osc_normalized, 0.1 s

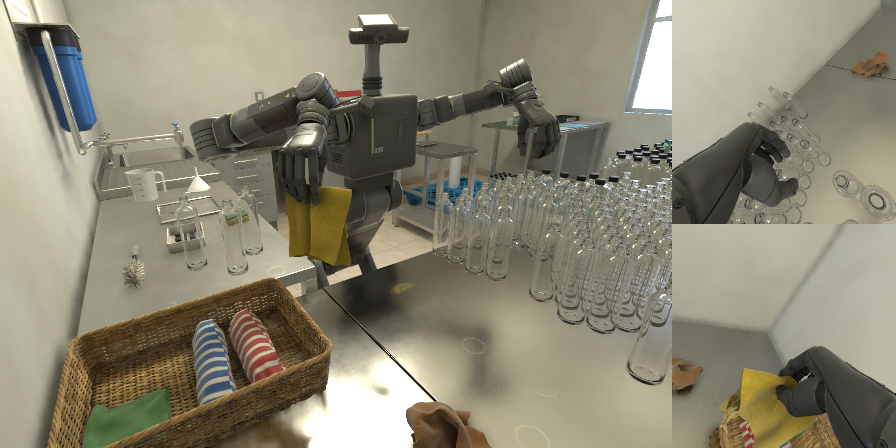R 407 -489 406, 20 -13 -97, 63 -74 23, 0, tips 17 48 121, 23 60 126, 4 56 125, -13 52 122, -28 54 109. L 441 180 394, 0 0 -100, -96 27 0, 31, tips 15 -24 125, 21 -70 126, 4 -70 126, -13 -71 121, -28 -73 109. Base. Camera 946 -805 604, -77 51 -38, 57 82 -4

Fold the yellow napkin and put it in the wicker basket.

[0.031, 0.096, 0.029, 0.024, 0.011, 0.092, 1.00, 0.000, 0.000, 0.000, 0.000, 0.000, 0.000, 0.000, 0.000, 0.000, 0.000, 0.000, 0.000, 0.000, 0.000, 0.000, 0.000, 0.000, 0.000, 0.000, 0.000, 0.000, 0.34, 0.000, 0.000, 0.000, 0.000, 0.000, 0.000, 0.000, 0.000, 0.000, 0.000, 0.000, 0.000, 0.000, 0.000, 0.000, 0.000, 0.000, 0.000]
